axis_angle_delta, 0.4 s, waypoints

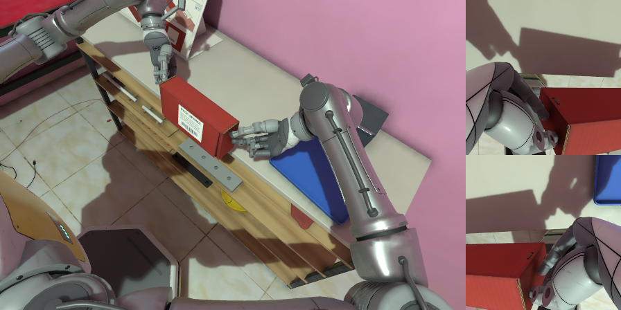R 518 -136 878, -65 74 -19, 24 -5 -97, 9, tips 16 33 134, 17 68 135, 7 47 81, -11 44 72. L 519 112 879, -65 -74 -19, -23 -4 97, 9, tips 16 -33 135, 17 -68 135, 6 -48 80, -11 -44 71. Base. Camera 211 -335 1372, 45 30 -84, 66 -75 9

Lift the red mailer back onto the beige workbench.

right position: 5.2 0.6 -0.9; rotation: -0.18 -0.95 -0.25 2.3; gripper: 1.1; thumb: -0.1 -0.3 0.1; index: 0.0 0.1 0.0; middle: 0.0 0.0 0.0; ring: 0.0 -0.1 0.0
left position: 5.2 -0.6 -1.0; rotation: 0.18 -0.97 0.16 2.7; gripper: 1.0; thumb: 0.0 0.2 0.0; index: -0.1 0.0 0.0; middle: 0.0 0.0 0.0; ring: 0.0 0.0 0.0
base: 0.0 0.0 0.0
